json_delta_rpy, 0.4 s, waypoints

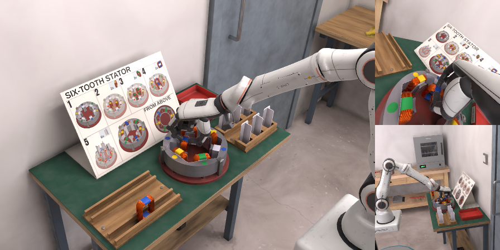R 663 174 62, 16 10 -98, 84 50 19, 5, tips 25 47 153, 26 83 156, 9 64 89, -14 60 80, -31 60 72. Base. Camera -103 924 961, 56 -56 -61, -68 -73 4

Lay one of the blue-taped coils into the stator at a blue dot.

{"arm": {"position": {"x": 18.3, "y": 12.0, "z": 0.1}, "rotation": {"roll": 0.1, "pitch": 0.0, "yaw": 0.0}, "grip": 0.00, "thumb": {"thumb_x": 3.0, "thumb_y": 14.0, "thumb_z": -4.1}, "index": {"index_x": 2.1, "index_y": -14.1, "index_z": -7.4}, "middle": {"middle_x": 0.0, "middle_y": 0.0, "middle_z": -0.1}, "ring": {"ring_x": 0.0, "ring_y": 2.0, "ring_z": -1.0}, "little": {"little_x": 0.9, "little_y": -0.6, "little_z": 0.2}}, "base": {"forward": 0.1, "left": 0.0, "turn_left": 0.0}}
